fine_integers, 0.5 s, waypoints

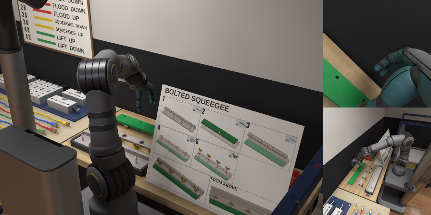R 464 210 108, 0 0 -100, 100 0 0, 61, tips 12 2 105, 18 76 105, 3 77 105. Base. Camera -577 -653 784, 71 54 -45, 60 -80 -2
46449,20951,10839,-22186,-22230,4,6143,1215,237,10455,1784,7614,10536,313,7666,10506,0,0,0

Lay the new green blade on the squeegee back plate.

46644,20967,5494,-22187,-22229,1,6182,1225,206,10453,1780,7633,10534,317,7685,10508,26,-16,0
